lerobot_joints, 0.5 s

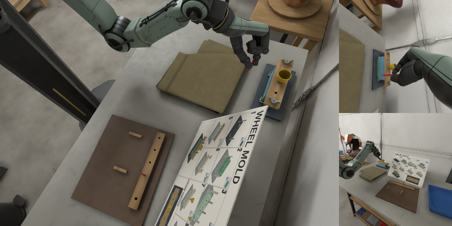R joints 53 29 101 7 -78 -53, 507 -546 164, -3 -57 -82, 99 -15 7, 0, tips 19 46 149, 22 67 150, 8 53 78, -13 51 69. Torso joints 588. Base. Camera 120 -783 714, 13 39 -91, 85 -52 -10
{"j1.pos": 53.1, "j2.pos": 28.7, "j3.pos": 101.4, "j4.pos": 7.5, "j5.pos": -78.2, "j6.pos": -53.3, "grip.pos": 0, "thumb_x.pos": 19.4, "thumb_y.pos": 46.4, "thumb_z.pos": 148.7, "index_x.pos": 21.8, "index_y.pos": 67.0, "index_z.pos": 150.0, "middle_x.pos": 8.3, "middle_y.pos": 53.1, "middle_z.pos": 78.2, "ring_x.pos": -13.4, "ring_y.pos": 50.7, "ring_z.pos": 68.7, "t1.pos": 587.7, "forward.pos": 0.0, "left.pos": 0.0, "turn_left.pos": 0.0}

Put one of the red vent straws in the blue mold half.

{"j1.pos": 48.2, "j2.pos": 41.9, "j3.pos": 75.2, "j4.pos": 4.6, "j5.pos": -66.3, "j6.pos": -50.2, "grip.pos": 0, "thumb_x.pos": 20.3, "thumb_y.pos": 52.9, "thumb_z.pos": 146.5, "index_x.pos": 22.7, "index_y.pos": 61.1, "index_z.pos": 147.9, "middle_x.pos": 8.2, "middle_y.pos": 53.0, "middle_z.pos": 78.8, "ring_x.pos": -13.4, "ring_y.pos": 50.8, "ring_z.pos": 68.6, "t1.pos": 587.7, "forward.pos": 0.0, "left.pos": 0.0, "turn_left.pos": 0.0}
